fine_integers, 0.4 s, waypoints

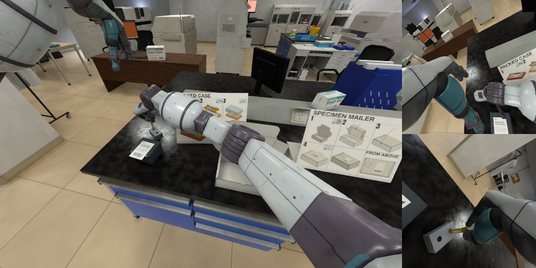R 911 242 120, 41 -15 -90, 38 93 1, 1, tips 21 42 153, 24 72 155, 9 54 82. L 764 223 488, 0 -1 -100, -100 0 0, 119, tips 22 14 152, 30 -130 154, 6 -130 154. Base. Camera 198 -7 623, 74 -7 -67, -9 -100 0
91089,24242,11984,5214,26465,-1022,76,2125,4197,15299,2402,7233,15505,902,5392,8151,76397,22325,48837,22186,-22188,52,11900,2154,1362,15192,2991,-12959,15360,581,-13012,15448,0,0,0

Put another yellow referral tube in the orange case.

86455,21676,18609,6946,26852,-320,0,2149,4942,15098,2498,6488,15290,904,5629,7818,76350,22292,48820,22188,-22189,44,11900,2154,1362,15192,2990,-12958,15360,581,-13010,15448,-1,7,0
